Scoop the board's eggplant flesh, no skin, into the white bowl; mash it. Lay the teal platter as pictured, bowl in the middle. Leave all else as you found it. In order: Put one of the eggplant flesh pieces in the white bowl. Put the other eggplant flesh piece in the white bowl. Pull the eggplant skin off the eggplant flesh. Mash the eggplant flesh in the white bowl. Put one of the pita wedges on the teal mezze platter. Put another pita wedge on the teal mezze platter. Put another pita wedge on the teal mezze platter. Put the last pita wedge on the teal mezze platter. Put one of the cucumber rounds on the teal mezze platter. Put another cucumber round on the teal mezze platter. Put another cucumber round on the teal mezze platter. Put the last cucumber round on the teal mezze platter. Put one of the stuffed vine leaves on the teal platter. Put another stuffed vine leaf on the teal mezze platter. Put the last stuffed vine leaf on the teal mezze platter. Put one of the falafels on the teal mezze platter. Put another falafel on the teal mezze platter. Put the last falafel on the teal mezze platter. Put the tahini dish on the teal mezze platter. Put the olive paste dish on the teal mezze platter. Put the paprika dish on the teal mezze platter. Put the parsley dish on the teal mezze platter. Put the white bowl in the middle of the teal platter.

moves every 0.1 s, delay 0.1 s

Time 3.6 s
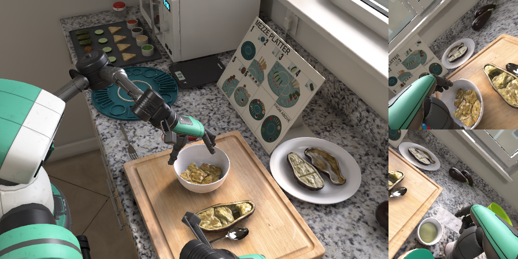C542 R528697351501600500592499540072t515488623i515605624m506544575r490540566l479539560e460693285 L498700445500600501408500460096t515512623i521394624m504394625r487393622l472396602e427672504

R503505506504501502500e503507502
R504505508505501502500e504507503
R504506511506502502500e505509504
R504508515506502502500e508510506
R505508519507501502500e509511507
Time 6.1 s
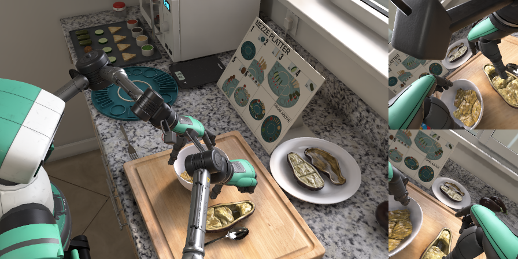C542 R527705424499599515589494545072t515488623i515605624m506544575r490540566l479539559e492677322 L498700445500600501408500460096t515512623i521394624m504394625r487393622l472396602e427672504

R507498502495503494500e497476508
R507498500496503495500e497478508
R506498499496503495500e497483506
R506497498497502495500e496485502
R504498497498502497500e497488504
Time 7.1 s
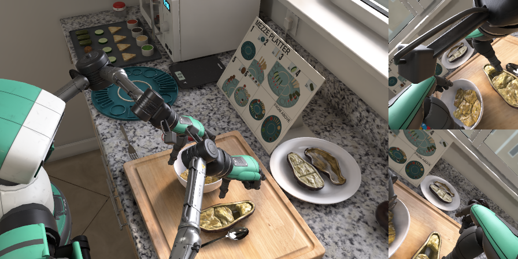C542 R532704424513599506591486540072t515488623i515605624m506544575r490540566l479539559e490662326 L498700445500600501408500460096t515512623i521394624m504394625r487393622l472396602e427672504

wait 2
Rt500503501i500492502 L494496519500508500500t500498501i500502501m500503500r500503500l500502501
Rt500508502i500486502 L488493538500516500500t500496501i500505501m500505500r500505500l500503502
Rt500511501i500484497 L485492549500520499500t500496501m500505500r500505500
Rt500512501i500488494 L484492549500520499500t500494501i500506501m500505500r500505500
Rt500509498i500490487 L485492548500520500500t500494500i500505500m500505500r500505500l500503502e453510525
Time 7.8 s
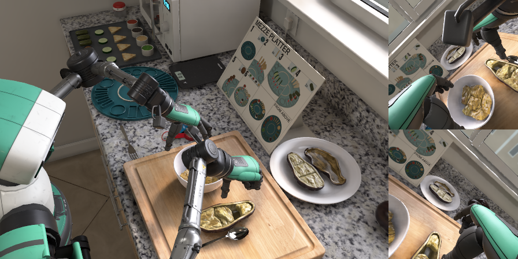C542 R532704424513599506591486540054t515497625i515589624m506544575r490540566l479539559e490662326 L493698460501600501402501480094t515508624i521399625m504399625r488398622l472398604e411677516

Rt500509493i501489485 L485491546500520500500t500495500i500505500m500505500r500505500l500504502e454508520
Rt500511487i501489489 L486491547500520500500t500496500i500504500m500505500r500505500
Rt500511484i500497494 L485491547500521500500t500495500i500504500m500505500r500505500
Rt500511488i500498499 L485492548500521500500t500495500i500504500m500505500r500505500l500502501
Rt499501500i500496499m500500499 L486492548500520500500t500495500i500504500m500505500r500505500
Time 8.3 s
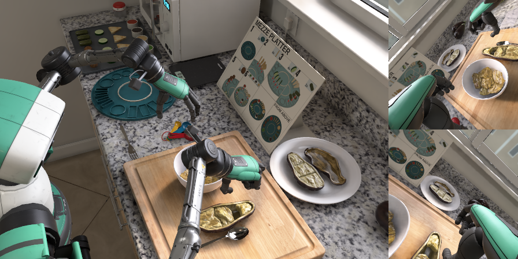C542 R532704424513599506591486540032t516513613i516575608m506544575r490540566l479539559e490662326 L486694481500600500401500513080t515501624i521406626m504405625r488405622l472402606e393681522

Rt500505503i502490497m500500497r500500498l500500498 L486492547500520500500t500495500i500504500m500505500r500505500l501502501
Rt501502498i500499500m501500500r500501500l501500500 L487492543500519500500t500495500i500504500m500505500r500505500l501503501
Rt501501495m500500501r500500501l500500501 L491495528500512500500t500495500i500504500m500505500r500505500l501504502
Rr500500501l500500501 Lt500496500i500504500m500505500r500505500l500503501
Rt500501498 Lt500496500i500504500m500505500r500505500l500504502
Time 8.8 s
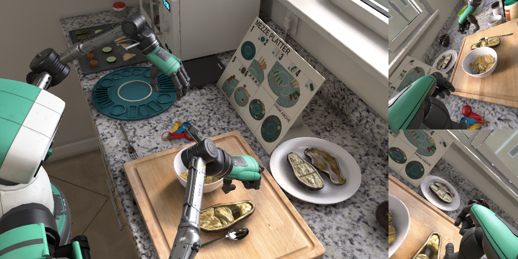C542 R532704424513599506591486540024t516519608i517572607m506544574r490540566l479539559e490662326 L478690502501600499410501544065t515493624i521413626m504413625r488413622l473406607e385683523

Lt500496500i500504500m500505500r500505500l500505501
Lt500496500i500504500m500505500r500505500l500504500
Rt500501500 Lt500496500i500505500m500505500r500505500l500504500
Lt500496500i500505500m500505500r500505500l500505500
Lt500496500i500505500m500505500r500505500l499505500
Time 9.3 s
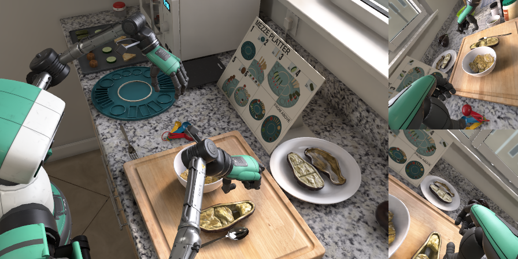C542 R532704424513599506591486540023t516520606i516573607m506544575r490540566l478539559e490662326 L478691503500600500410501544053t515488624i521419626m504421625r488421622l473414609e385683523

Lt500496500i500505500m500505500r500505500l500505500
Lt500496500i500505500m500505500r500505500l500505500
Lt500496500i500506500m500505500r500505500l500505500
Lt500496500i500506500m500505500r500505500l500505500
R500503500 Lt500496500i500506500m500505500r500505500l500505500
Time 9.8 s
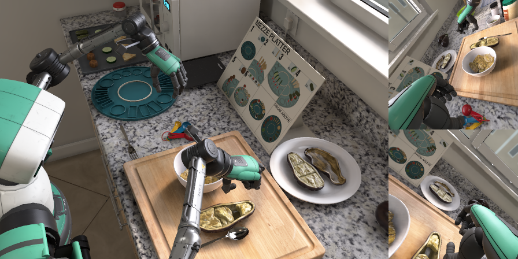C542 R532704424513599506591486540023t516520606i516573607m506544575r490540566l478539559e490662326 L478691503500600500410501544039t515482624i521427626m504428625r488428622l473422609e385683523

R501519500 Lt500496500i500506500m500505500r500505500l500505500
R503536500 Lt500496500i500506500m500505500r500505500l500505500
R505546500500501500500e506515503 Lt500495500i500506500m500505500r500505500l500505500
R505546501e506515503 Lt500495500i500506500m500505500r500505500l500505500
R503539501e505512504 Lt499495500i500506500m500505500r500505500l500505500
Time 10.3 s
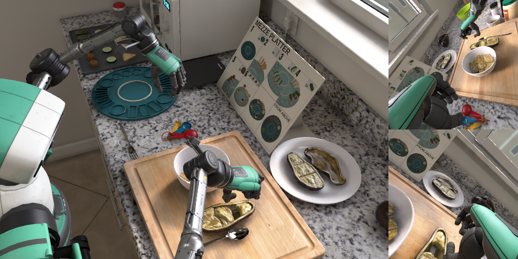C542 R533716424513599505591486539023t516520606i516574608m506544575r490540566l478539559e491666327 L478691502500600500410501544025t516476624i521436626m504436625r488436622l473430609e385683523

R501529500 Lt499495500i500506500m500505500r500505500l500505500
R500522500 Lt500495500i500506500m500505500r500505500l500505500
R499519500 Lt500495500i500506500m500505500r500505500l500505500
R499512500 Lt500495500i500507500m500505500r500505500l500505500
Lt500495500m500505500r500505500l500505500
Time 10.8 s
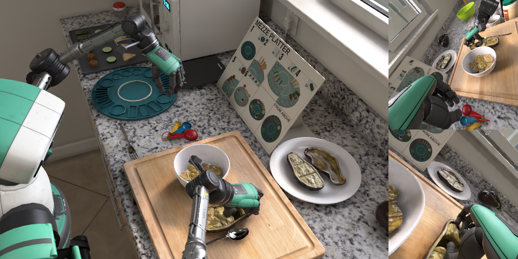C542 R534731424513599505591486539023t516520606i516574608m506544575r490540566l478539559e493672328 L478690502500600500410501544009t515469625i521445626m504444625r488444622l472437609e385683523

Lt500495500m500504500r500504500l500505500
Rt501500501 Lt500494500m500503500l500505500
Rt501503500i500497500 Lt500494500l500505500
R500503499t501505500i500495500 Lt500494500
R500504499i501495500 Lt500495498i500503499m500501499
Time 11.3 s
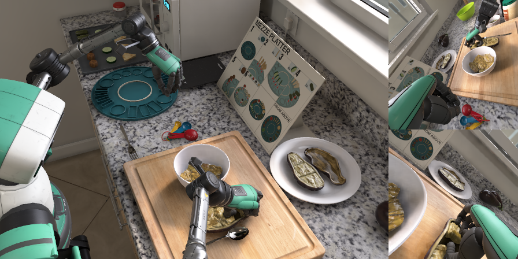C542 R534732424512599505591486539023t516521606i516574608m506544575r490540566l478539559e493672328 L478691503500600500410501544000t515461625i521449626m504449626r488449622l472445609e385683523

R500504500i501495500 Lt501489495i500506497m500503498
R500505500i501495500 Lt501495498i500504498m500501499
R500505500t501502500i501495500 Lt501496499i500503499
R500505499t501502500i500495500 Li499503499
Rt501503500i500495500
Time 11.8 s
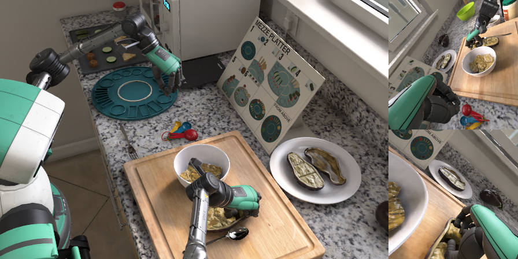C542 R534733424513599506591486539015t516525606i518566608m506544575r490540566l478539559e493673329 L478690502500600500410501544000t515459624i522449626m504450625r488449622l472447609e385683523

Rt501504500i500495500
Rt501504500i501495500
Rt501504500i501494499
Rt501504500i501494499
Rt500504500i500494499
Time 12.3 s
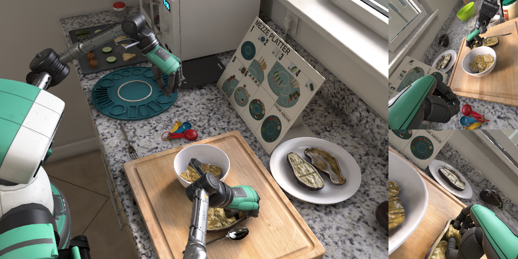C542 R534733424513599506591486539010t517528606i518562608m506544574r490540566l478539559e493673328 L478690502500600500410501544000t515459624i521449626m504450625r488449622l472447609e385683523

Rt500504500
Rt500505500i500497500 Lt500497499i500503499
hold
Rt500505500
R501496499t501505499
R501488499
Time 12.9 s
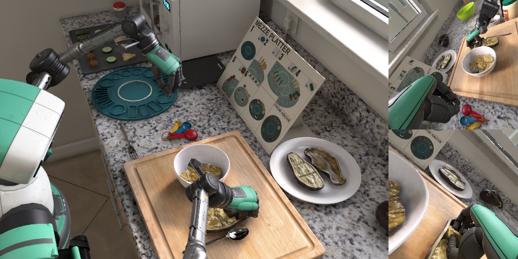C542 R534733424513599506591486539004t517532607i518558608m506544574r490540566l478539559e493673328 L478690502500600500410501544000t515459624i521449626m504450625r488449622l472447609e385683523

R501483500t500504499
R500480501t501503497i501495497m500500499r500500499 Lt501496499
R499481500t501507495i502490494m500500497r500500497l501500497e498490499 L499499500
R500482500t502510494i503488493e497490500
R500488500i502490495m500500497r500500497
